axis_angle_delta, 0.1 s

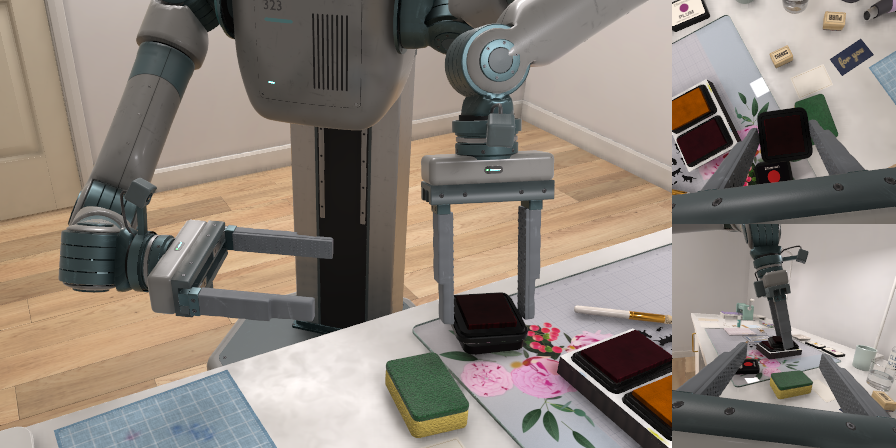R 606 187 137, -17 99 0, 99 17 -1, 110. L 577 374 116, 30 14 -94, 41 -91 0, 76. Camera 1213 421 565, -83 -28 -49, -32 95 0

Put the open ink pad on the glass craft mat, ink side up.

right position: 0.4 -2.6 1.2; rotation: 0.65 -0.16 0.74 0.4
left position: -0.7 4.0 -4.2; rotation: 0.06 0.03 1.00 6.5; gripper: 6.6
